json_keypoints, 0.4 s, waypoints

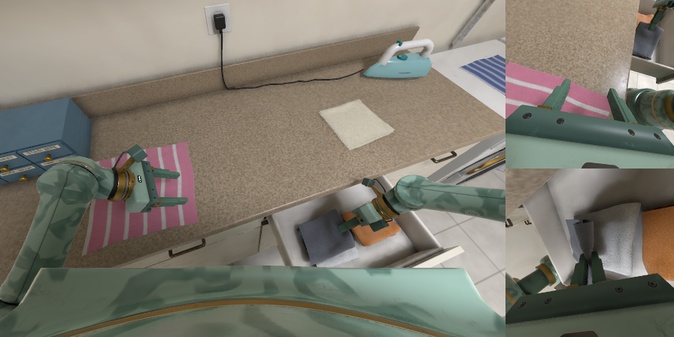R 277 -281 837, -19 56 -81, 27 -76 -59, 8. L 340 195 989, 31 -60 -74, -91 -42 -5, 69. Base. Head 0 58. Camera 105 0 1462, 53 0 -85, 0 -100 0
{"right": {"points": [300.0, -347.9, 934.3, 273.5, -269.9, 845.9, 281.1, -291.5, 829.1]}, "left": {"points": [302.5, 266.8, 1077.9, 299.5, 176.8, 987.0, 380.2, 213.9, 991.0]}, "base": [0.0, 0.0, 0.000], "head": [-0.001, 1.013]}

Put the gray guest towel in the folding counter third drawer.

{"right": {"points": [307.3, -367.8, 908.4, 281.2, -290.8, 819.3, 288.1, -310.4, 804.0]}, "left": {"points": [302.5, 266.9, 1077.8, 299.5, 176.9, 986.9, 380.2, 214.0, 991.0]}}
